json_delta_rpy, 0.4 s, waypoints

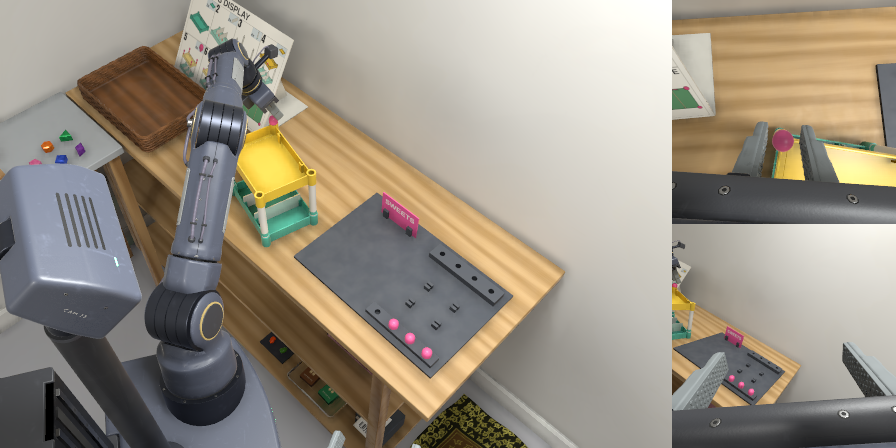R 300 -157 447, 60 80 -7, 74 -52 43, 110. L 334 776 231, 41 15 -90, 34 -94 1, 30. Base. Camera 174 -429 1327, 16 59 -79, 97 -26 0

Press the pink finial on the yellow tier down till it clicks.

{"right": {"position": {"x": 0.0, "y": 0.2, "z": 0.0}, "rotation": {"roll": 0.1, "pitch": 0.0, "yaw": 0.0}}, "left": {"position": {"x": -0.6, "y": -0.2, "z": 2.6}, "rotation": {"roll": -0.1, "pitch": 0.0, "yaw": 0.0}, "grip": 0.00}}
